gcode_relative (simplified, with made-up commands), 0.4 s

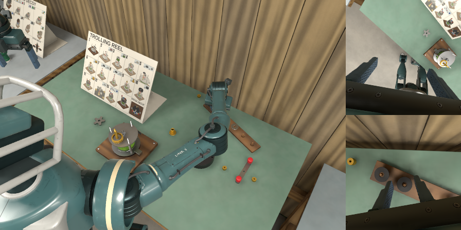R 623 -493 32, 32 -9 -94, -24 -97 1, 46. L 438 208 415, -1 0 -100, 0 -100 0, 110. Base. Camera -223 -403 990, 64 9 -77, 11 -99 -3

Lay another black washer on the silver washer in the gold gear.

T1 G91 G1 X0.3 Y-0.5 Z-1.3 A0.2 B-0.1 C0.0 S46.2
